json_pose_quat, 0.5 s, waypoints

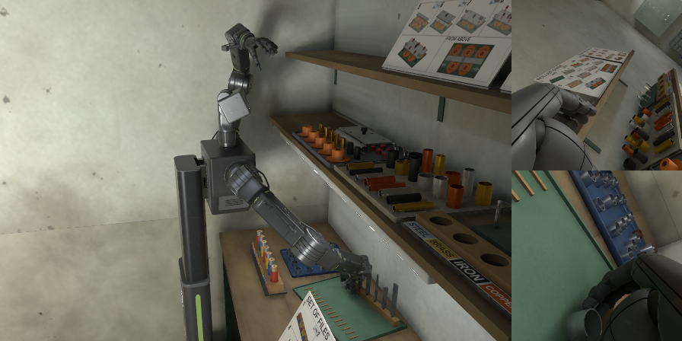R 475 -234 828, 26 10 -96, -14 99 7, 23, tips 12 19 105, 20 53 106, 6 55 106, -9 33 55, -18 33 50. L 180 -84 1701, 30 -53 -80, -18 79 -59, 81, tips 13 10 103, 18 -89 104, 3 -90 105, -11 -90 102, -24 -88 86. Base. Camera -227 -1563 1816, 23 92 -32, 97 -25 -2
{"right": {"position": [0.475, -0.234, 0.828], "rotation": [0.136, -0.063, 0.988, 0.042], "gripper": 0.023, "thumb": [0.012, 0.019, 0.105], "index": [0.020, 0.053, 0.106], "middle": [0.006, 0.055, 0.106], "ring": [-0.009, 0.033, 0.055], "little": [-0.018, 0.033, 0.050]}, "left": {"position": [0.180, -0.084, 1.701], "rotation": [0.115, -0.135, 0.938, -0.298], "gripper": 0.081, "thumb": [0.013, 0.010, 0.103], "index": [0.018, -0.089, 0.104], "middle": [0.003, -0.090, 0.105], "ring": [-0.011, -0.090, 0.102], "little": [-0.024, -0.088, 0.086]}, "base": [0.000, 0.000, 0.000]}

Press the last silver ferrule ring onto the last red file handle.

{"right": {"position": [0.419, -0.220, 0.863], "rotation": [0.142, -0.157, 0.976, 0.051], "gripper": 0.007, "thumb": [0.013, 0.028, 0.103], "index": [0.019, 0.050, 0.104], "middle": [0.005, 0.051, 0.104], "ring": [-0.009, 0.034, 0.051], "little": [-0.018, 0.033, 0.046]}}
